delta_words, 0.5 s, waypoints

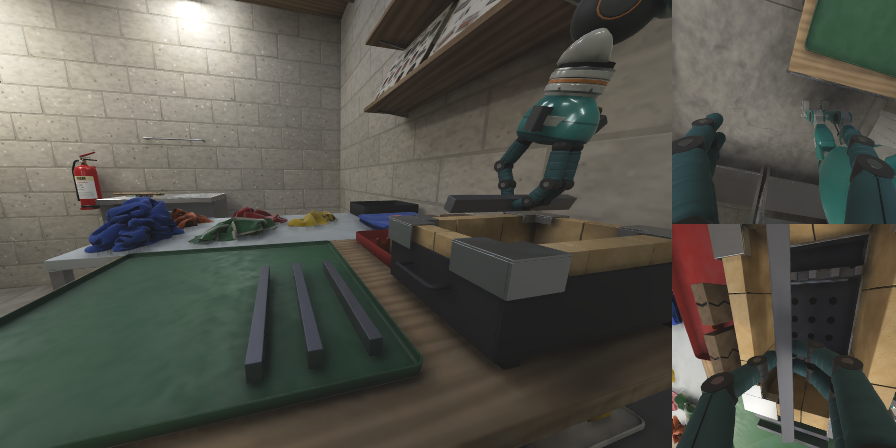R 300 32 374, -9 95 31, 25 32 -91, 10, tips 0 -14 145, 12 14 147, -12 13 147. L -414 -95 -74, 0 100 0, 90 0 44, 126, tips 0 75 145, 12 -74 147, -12 -74 147. Base. Head -26 12. Camera 209, 0 20 98, 100 0 0

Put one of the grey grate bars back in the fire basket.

R right 3 down 74 away 19 tipaway 4 cw 2 tipleft 1 close 10t500531480i500473486m500472485 L left 1 down 1 tipaway 0 B500500500 E500500
